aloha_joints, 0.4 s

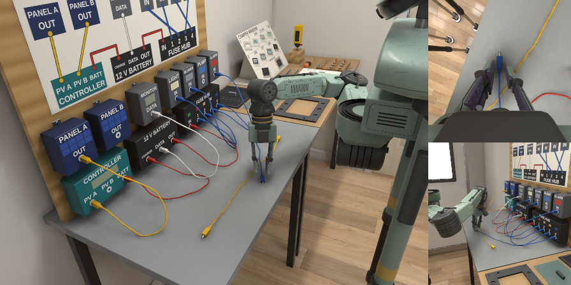R joints 81 92 -73 140 115 -92 -55, 497 -10 41, -10 19 -98, 89 45 0, 24. Torso joints 592. Base. Camera 174 795 648, 45 -73 -51, -87 -49 -6
[1.407, 1.605, -1.272, 2.442, 2.003, -1.611, -0.958, 0.20, 0.592, 0.000, 0.000, 0.000]

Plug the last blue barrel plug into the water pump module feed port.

[1.412, 1.578, -1.323, 2.458, 1.947, -1.596, -0.959, 0.20, 0.592, 0.000, 0.000, 0.000]
